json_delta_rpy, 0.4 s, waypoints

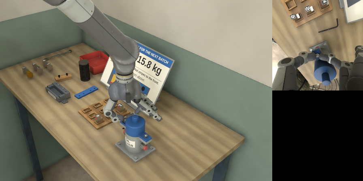R 555 -328 100, 0 0 -100, 87 -49 0, 7, tips 0 -17 158, 30 119 161, 0 14 160, -30 120 162. Base. Camera -11 -1001 818, 56 61 -56, 74 -68 0

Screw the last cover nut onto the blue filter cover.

{"arm": {"position": {"x": -1.6, "y": 0.3, "z": -0.8}, "rotation": {"roll": -0.1, "pitch": -0.1, "yaw": 47.9}, "grip": 0.00, "thumb": {"thumb_x": 0.0, "thumb_y": 4.4, "thumb_z": 0.0}, "index": {"index_x": 0.0, "index_y": 5.6, "index_z": -4.5}, "middle": {"middle_x": 0.0, "middle_y": -2.7, "middle_z": 0.1}, "ring": {"ring_x": 0.0, "ring_y": 5.2, "ring_z": -5.1}}, "base": {"forward": 0.1, "left": 0.0, "turn_left": 0.0}}
